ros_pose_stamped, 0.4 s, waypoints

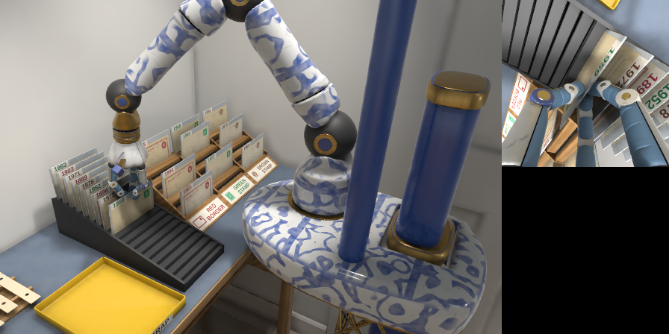R 484 186 149, 5 0 -100, 100 0 5, 5, tips 0 -10 147, 9 6 147, -8 6 148. Base. Camera -192 815 704, 42 -77 -47, -87 -49 3
pose: {position: {x: 0.4844, y: 0.1861, z: 0.1487}, orientation: {x: 0.707, y: 0.707, z: 0.019, w: 0.019}}
gripper: {position: 0.0045}
thumb: {thumb_x: 0.0000, thumb_y: -0.0103, thumb_z: 0.1475}
index: {index_x: 0.0085, index_y: 0.0058, index_z: 0.1470}
middle: {middle_x: -0.0085, middle_y: 0.0058, middle_z: 0.1475}
base: {forward: 0.0000, left: 0.0000, turn_left: 0.000}

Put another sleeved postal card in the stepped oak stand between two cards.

pose: {position: {x: 0.4836, y: 0.1852, z: 0.1732}, orientation: {x: 0.707, y: 0.707, z: 0.019, w: 0.019}}
gripper: {position: 0.0006}
thumb: {thumb_x: 0.0000, thumb_y: -0.0022, thumb_z: 0.1433}
index: {index_x: 0.0012, index_y: 0.0006, index_z: 0.1425}
middle: {middle_x: 0.0005, middle_y: -0.0004, middle_z: 0.1421}
base: {forward: 0.0000, left: 0.0002, turn_left: 0.000}
